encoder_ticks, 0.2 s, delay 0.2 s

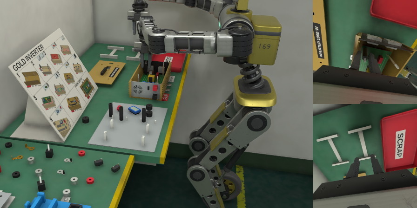R joints 91 54 -86 72 89 -95 -69, 518 -382 136, 0 0 -100, -100 5 1, 33. L joints 83 -5 -89 70 83 -89 163, 434 -100 65, 0 0 -100, -100 5 0, 23. Torso joints 365. Base. Camera 209 1457 710, 9 -87 -48, -99 -12 3
3084,2666,1073,2871,3065,964,1260,33,2995,1987,1035,2848,2994,1035,3902,23,365,0,0,2048

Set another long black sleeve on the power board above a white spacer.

3084,2666,1073,2871,3065,964,1260,33,3028,1988,1067,2855,3015,997,3906,23,365,0,0,2048
